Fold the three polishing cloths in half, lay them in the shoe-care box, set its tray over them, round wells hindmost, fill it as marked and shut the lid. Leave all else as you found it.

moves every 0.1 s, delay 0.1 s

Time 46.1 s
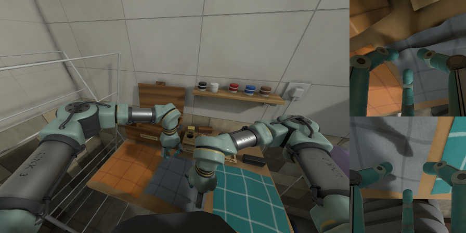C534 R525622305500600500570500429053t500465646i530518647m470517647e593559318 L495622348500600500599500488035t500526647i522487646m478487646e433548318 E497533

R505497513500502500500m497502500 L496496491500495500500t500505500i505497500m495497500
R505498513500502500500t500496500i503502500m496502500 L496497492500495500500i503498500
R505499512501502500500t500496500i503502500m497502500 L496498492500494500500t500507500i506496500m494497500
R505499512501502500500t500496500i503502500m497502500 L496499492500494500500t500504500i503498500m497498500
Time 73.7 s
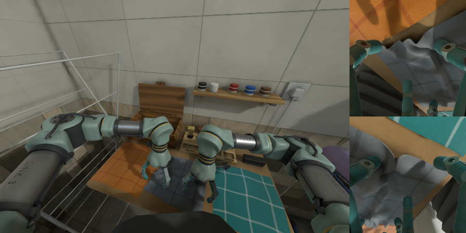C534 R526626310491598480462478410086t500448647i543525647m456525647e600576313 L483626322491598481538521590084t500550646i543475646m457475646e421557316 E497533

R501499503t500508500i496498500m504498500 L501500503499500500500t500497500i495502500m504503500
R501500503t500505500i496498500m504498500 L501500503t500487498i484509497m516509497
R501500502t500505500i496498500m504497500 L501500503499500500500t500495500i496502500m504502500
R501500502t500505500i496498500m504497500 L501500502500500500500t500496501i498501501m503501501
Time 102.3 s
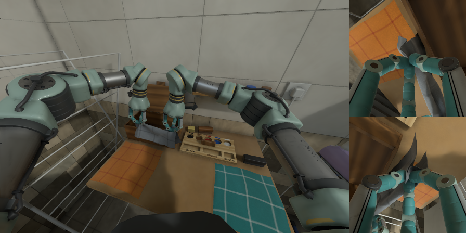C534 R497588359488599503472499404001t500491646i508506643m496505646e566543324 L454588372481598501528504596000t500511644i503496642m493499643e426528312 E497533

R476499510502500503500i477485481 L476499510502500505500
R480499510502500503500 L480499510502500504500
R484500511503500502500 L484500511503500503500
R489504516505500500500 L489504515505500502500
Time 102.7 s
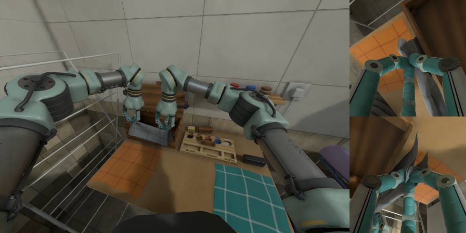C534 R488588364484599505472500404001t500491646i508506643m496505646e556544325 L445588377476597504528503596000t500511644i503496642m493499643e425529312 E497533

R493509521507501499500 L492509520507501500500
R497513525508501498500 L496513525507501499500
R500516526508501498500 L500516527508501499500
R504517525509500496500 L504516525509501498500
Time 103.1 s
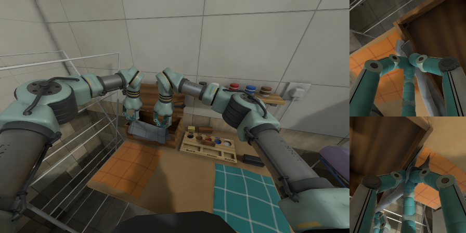C534 R486593372487598513471509405001t500491646i508506643m496505646e551545325 L443593385476597511529496596000t500511644i503496642m493499643e427534314 E497533

R506516523509501496500 L506516523510501497500
R507516522510501495500 L506516521511502496500
R507517520510501495500 L506517520511502496500
R507518520510501495500e492515501 L506519519511502496500
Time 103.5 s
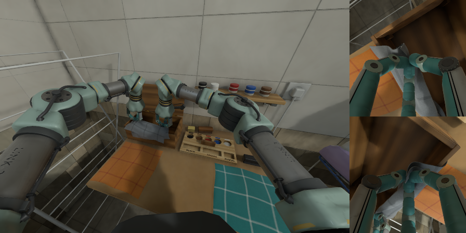C534 R488599381492597524471521407001t500491646i508506643m496505646e549548326 L445599394480595523530483594000t500511644i503496642m493499643e427540316 E497533

R507519519510501494500e492516500 L507519519510501496500
R507520518510501494500e490518501 L507520518510501496500
R506521516509501494500 L506521517509501496500
R506523515509501494500 L505522515509502496500
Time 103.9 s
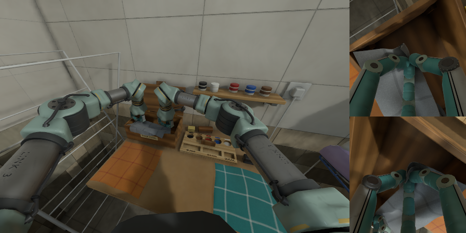C534 R490606388499594534472533410001t500491646i508506643m496505646e547553326 L447606401485593534530472591000t500511644i503496642m493499643e426546316 E497533

R505523515509501494500 L505523515509502496500
R506524515509501494500 L505524514509502496500
R506523515509501494500 L505524515510501496500
R506523515508501493500 L505523515510501495500
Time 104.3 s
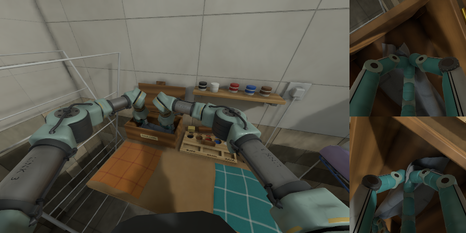C534 R492615394506590544473544414001t500491646i508506643m496505646e544559326 L449615407490589544531461587000t500511644i503496642m493499643e425554317 E497533

R505521516508501493500e480511496 L506521515510502495500
R506518516508501494500e479509496 L505518515510502495500e504528502
R506514516507501495500e481509496 L505514515510501496500
R506510513506501496500e484507496 L504510512508501497500
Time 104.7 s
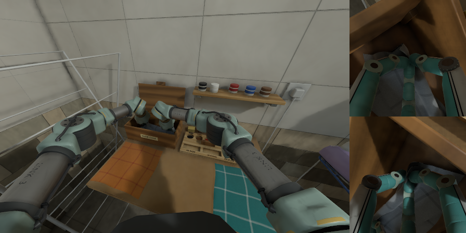C534 R494622401514585552476553419001t500491646i508506643m496505646e539562325 L451622414497584554529449581000t500511644i503496642m493499643e425563317 E497533

R504505510504501497500 L504505510507501498500
R504501505503500498500 L503501505
R502499501
hold
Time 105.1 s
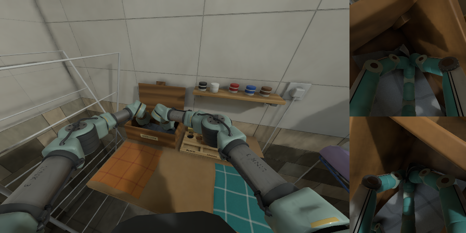C534 R495624404516582555477557421001t500491646i508506643m496505646e536563324 L452624417499581559529444578000t500511644i503496642m493499643e426566317 E497533

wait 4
R502498498
R503498498 L501498497
hold
hold
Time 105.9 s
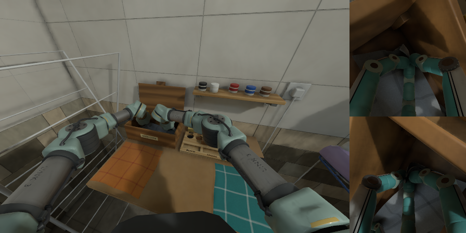C534 R495624404516582555477557421001t500491646i508506643m496505646e537563324 L452624417499581559529444578000t500511644i503496642m493499643e426566317 E497533

L501498498
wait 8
R501498497t500523485i479486484m526483476
Rt500520488i483488488m523485481 L500497497t500482489i481514483m524511482
Rt500515491i487491492m517488486 Lt500484490i483513485m522510484
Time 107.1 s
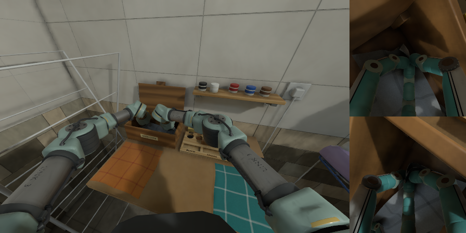C534 R495624404516582555477557421001t500491646i508506643m496505646e537563324 L452624417499581559529444578000t500511644i503496642m493499643e426566317 E497533

R502498497t500503497i497497499m503496496 L500497496t500485492i484512487m521509486
Rt500495500i505501503m492502500 Lt500489495i490509492m515506491
R501498496501501500500t500494500i506501503m491503500 L500498496t500499500i503501500m502498499
Rt500491501i509504503m487505501 Lt500506502i512496504m493493503
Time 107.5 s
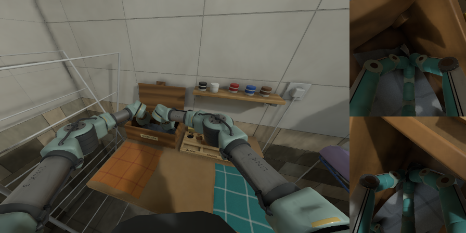C534 R495624403516582555477557421009t500487646i511507645m490506645e537562324 L452623416499581559529444578001t500511644i503496642m492498644e425565317 E497533

R500498496t500494501i505503502m493504501 Lt500508502i514495504m490492503
Rt500495501i505503501m495503501 L501497497t500510502i514494504m489492503
R501498497t500497500 L501497496t500506501i507496502m494496501
Lt500502501
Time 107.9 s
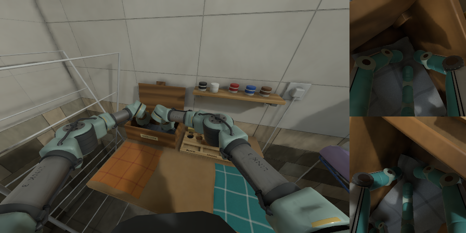C534 R495623403517582555477558422024t500480647i518510647m483510647e538562324 L452623416499581559529444578026t500521646i518490647m482490647e425565316 E497533

hold
R501498498
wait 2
R501495497 L501495498499499500500
R501491497499499501500m499501500 L500491497t500501500
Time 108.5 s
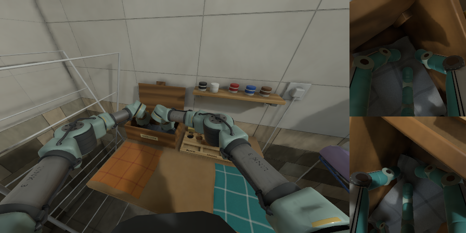C534 R495623403517582555477558422026t500479647i518511647m482510647e538562324 L452623415499581559529444578026t500521647i518489647m482489646e424565316 E497533

R500485496498499502500 L500484496498499501500
R500480495497499503500t500498500i502501500m498501500 L499480494496500501500t500502500i502499500m498499501
R499475492496499504500 L499476491495499502500
R499473489495499505500t500497500i503502500m497502500 L498475489493499503500t500503500i503498500m497498500
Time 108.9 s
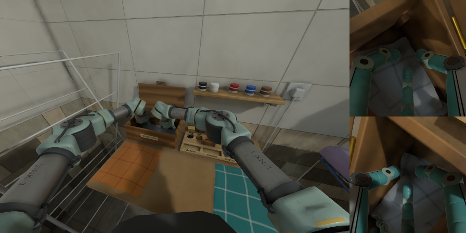C534 R494617401514584553476555420029t500477647i520511647m481511647e540558325 L452618414497583555529448580029t500523647i520489647m481489647e425561317 E497533

R498474486494498506500t500497500 L498474486492499505500m497499500
R498475484494499507500t500497500i503502500m497502500 L497474483491498505500t500503500i502499500m497499500
R497476482493499507500t500497500m497501500 L497475481491498506500t500503500i503498500m497498500
R496475481493499507500t500497500i503502500m497502500 L496475480491498506500
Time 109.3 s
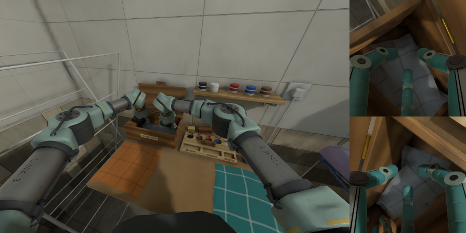C534 R493609397506588547473547416036t500474647i523513647m477513647e545552325 L450609409491588547530458586036t500526647i522487647m478487647e426553317 E497533

R496475482493498507500t500496500i504502500m496502500 L496474481491499505500t500504500i504498500m496497500
R497474483494498506500 L497474483492498504500m497499500
R498474484494499505500t500494500i505503500m495503500 L497474484493498504500t500506500i505497500m494497500
R497474485494499505500t500497500i503502500m497502500 L497474485493499504500t500503500i502498500m498499500
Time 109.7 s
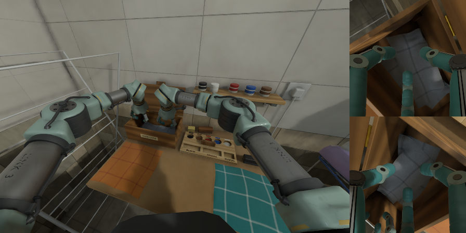C534 R491601391499592540472538412046t500469647i527515647m473515647e549547325 L449601404485591538530468590045t500531647i526485647m474485647e427545317 E497533

R497475487495499504500t500494500i505503500m495503500 L497475486494499504500t500506500i506497500m495497500
R498478488495499504500t500497500m497502500 L497478487495499503500t500502500i503499500m498499500
R499482491t500496500i504502500m496502500 L498482490496499503500t500505500i505498500m496497500
R499487493497500502500 L499486492
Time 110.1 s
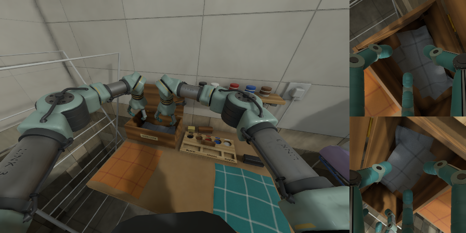C534 R490594387495594535471532410055t500464647i531518647m469518647e550543325 L447594400482593532530474592054t500535647i530483647m470483647e428540316 E497533

R500492495 L500491495498500501500
R500495497499500501500
hold
hold
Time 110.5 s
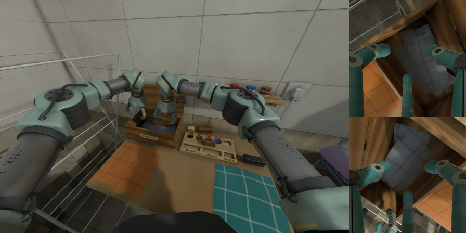C534 R490592386493594533471530409059t500462647i533519647m467519647e551541325 L447592399481593530530477592060t500538647i533481647m468481647e430538316 E497533

hold
R504499495500499500500t500499500i501501500m499501500 L500499498t500499500i499500500m500501500
R507498491499499499500t500496500i503502500m497502500 Lt500498499m501501499
R512498485498498499500 L500500499t500494498i494503498m506504498
R516497480497497499500 L501500500t500496500i496502500m503502500
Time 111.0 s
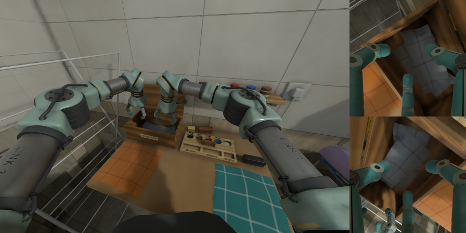C534 R491591384493594532472529409063t500460647i534520647m466520647e554541325 L447592399481593530530477592058t500537647i532481647m468482646e430538316 E497533

R520497475496496498500t500495500i505503500m496502500 L501501501500500499500t500495499i493504498m506503499
R523497472496495498500t500497500i503502500 L501501501t500488497i485509495m515508495
R524497470496495498500t500493500i506504500m494504500 L500501501499500499500t500499500i499500500m501500500
R525498470495495498500t500497500i503502500m497502500 L500501500499500499500t500494499i493504498m507504498
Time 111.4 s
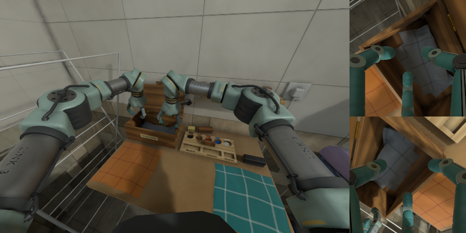C534 R497591377494596529476527407071t500456647i538522647m463522647e561539324 L447592400481594530530477592041t500529645i524486645m476486645e431539316 E497533

R525498470495495498500t500493500i507504500m493504500 L501501500t500501502i503498503m497499503
R526498471495494497500t500497500i503502500m497502500 L501501500500500499500t500498500i497502500m503502500
R526498471495494497500t500492500i507504500m493504500 L500501501500500499500t500490497i487507495m513507495
R526498472495495497500t500496500i503502500m496502500 L500501501t500497501i498501501m502501501
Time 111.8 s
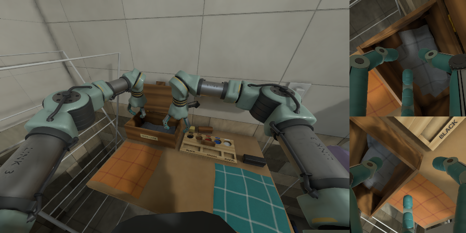C534 R505591367494597524483522404084t500450647i543525647m457525647e572538322 L447593401482594529530477593035t500527646i522487645m478488645e432540317 E497533

R526499472495495498500t500492500i507504500m493504500 L500501500500501499500t500499502i500500503m500500503
R526499472495495498500t500496500i504502500m496502500 L500501500t500500503i502499504m498499504
R526499473495495498500t500493499i507504499m493504499 L499501500500500499500t500499500i500500501m500501500
R527499473495495498500t500496500i504502499m496502500 L499501500500500499500t500491497i490506495m510506495
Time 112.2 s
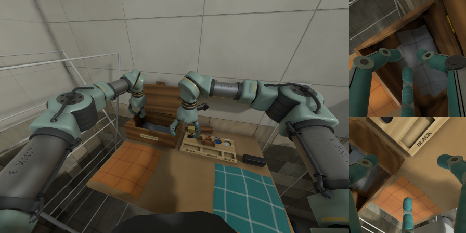C534 R515591357496598517490517402100t500442647i550529647m450529647e584536319 L447594402484594529530477592026t500522647i517490647m483490647e434541317 E497533

R527500474496495498500t500493500i506503499m494504500 L500501500t500496500i498501500m502501500
R528501474496494498500t500498500i502501500m498501500 L500501499499500499500t500495498i494504497m506503498
R527501474496494499500t500494500i506503500m494503500 L500501499t500500501i501499502m498499502
R528502474496494499500t500498500i502501500m498501500 L499501499499500499500t500497499i496502499m503502499
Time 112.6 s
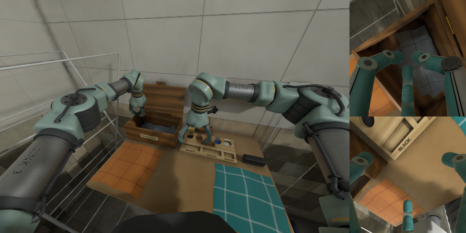C534 R525591348497599512497512401111t500436647i555532647m445532647e594536315 L447595403485595528530478593013t500516645i512493645m488493645e436542318 E497533

R528503474496495499500t500493500i507504500m493504500 L500501500500500499500t500490495i488507493m512507493
R528504475496495498500t500498500i502501500m498501500 L500501500t500497501i498501501m502501501
R528504475496495498500t500492500i507504500m493504500 L500501499500500499500i502499503
R528505476496494499500t500497500i502501500m498501500 L499501499t500502503i502498504m498498504
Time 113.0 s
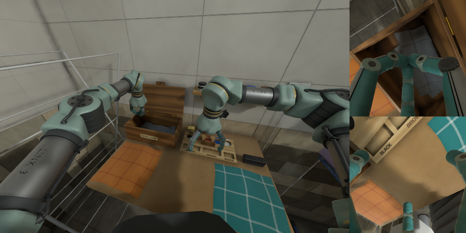C534 R535593339498600508504508400123t500430647i560535647m439535647e603537310 L447596404486595527530478593003t500511645i508496644m492496644e439543318 E497533

R529506476496494499500t500492500i507504500m493504500 L499501498500500498500i499500500m500500501
R529506477496495499500t500498500i502501500m498501500 L499501498t500492496i490506494m510506494
R527506478496495498500t500494500i506503500m494503500 L499501498t500496500i496502500m504502500
R523505481497496498500t500498500i502501500m498501500 Li499501502
